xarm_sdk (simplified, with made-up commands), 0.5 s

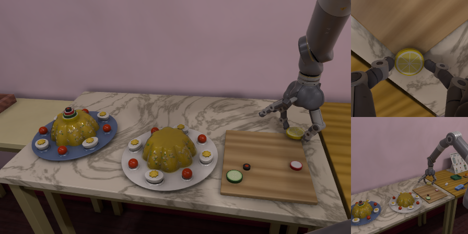R 597 -277 43, 4 1 -100, 95 30 4, 56, tips 0 -41 176, 30 122 160, 0 38 178, -30 119 162. Base. Camera -33 277 592, 82 -19 -53, -27 -96 -7
arm.set_servo_cartesian([597.1, -277.3, 42.6, 177.9, 0.1, 107.6])
arm.set_gripper_position(313)
arm.move_thumb(0.0, -40.9, 176.1)
arm.move_index(30.3, 121.6, 159.5)
arm.move_middle(0.0, 38.5, 178.0)
arm.move_ring(-30.3, 119.3, 161.8)
base.move(0.0, 0.0, 0.0)

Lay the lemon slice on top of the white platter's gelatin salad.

arm.set_servo_cartesian([604.2, -229.6, 105.0, 178.0, 0.1, 107.6])
arm.set_gripper_position(292)
arm.move_thumb(0.0, -38.6, 176.1)
arm.move_index(30.3, 119.4, 160.7)
arm.move_middle(0.0, 36.5, 178.0)
arm.move_ring(-30.3, 120.7, 160.7)
